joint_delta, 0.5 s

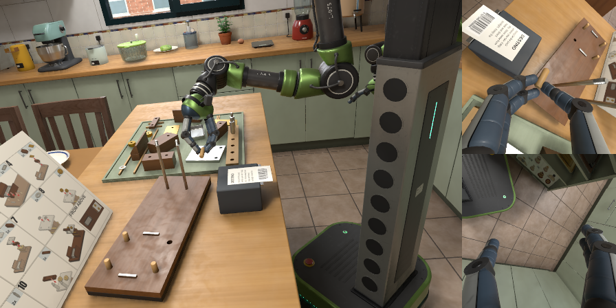R joints 3 -53 126 0 -88 0, 150 -224 856, 42 -2 -91, 91 -4 42, 126, tips 0 -75 146, 12 74 147, -12 74 147. L joints 45 -17 121 -54 -70 -155, 180 551 991, -48 35 -80, 26 93 25, 2, tips 0 11 144, 12 -11 146, -12 -6 144. Torso joints 738. Base. Camera -510 947 1386, 72 -51 -47, -62 -77 -11

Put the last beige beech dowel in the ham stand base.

R499500500500500501500i500500500m500500500 L808571590715339535498t500495498i500508497m500500500 B500500500
